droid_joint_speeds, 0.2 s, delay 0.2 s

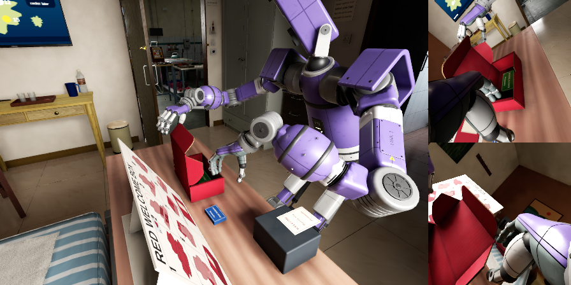R joints 61 58 -25 108 76 -35 -18, 599 -211 936, 51 27 -82, 61 56 56, 53, tips 15 13 124, 21 81 125, 4 81 125, -13 82 122. L joints 76 39 -45 119 62 -75 -6, 482 54 867, 10 0 -99, -44 90 -5, 66, tips 15 -7 124, 21 -89 125, 4 -89 125, -13 -88 121. Torso joints 351. Base. Camera 762 561 1254, -37 -82 -43, -91 42 -2

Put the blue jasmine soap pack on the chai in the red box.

[0.00, 0.00, 0.00, 0.00, 0.00, 0.00, 0.00, 0.44, 0.000, 0.000, 0.000, 0.000, 0.000, 0.000, 0.000, 0.000, 0.000, 0.000, 0.000, 0.000, -0.14, 0.04, 0.07, 0.07, -0.45, -0.10, 0.66, 0.30, 0.000, 0.000, 0.000, 0.000, 0.000, 0.000, 0.000, 0.000, 0.000, 0.000, 0.000, 0.000, 0.001, 0.000, 0.000, 0.00]
